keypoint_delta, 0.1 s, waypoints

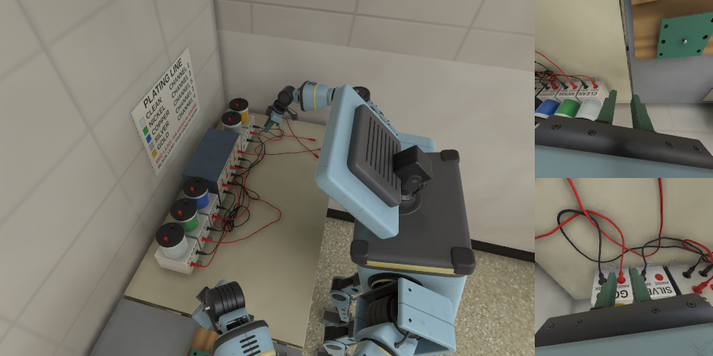R 4 1016 1168, -43 90 1, -4 0 -100, 26. L -159 888 287, -35 90 25, -58 0 -82, 26. Base. Camera 1109, 1 77 64, 100 -1 0

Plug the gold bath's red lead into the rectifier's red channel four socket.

R533494509490499457525498463 L499501501500499499500499499 B500500501
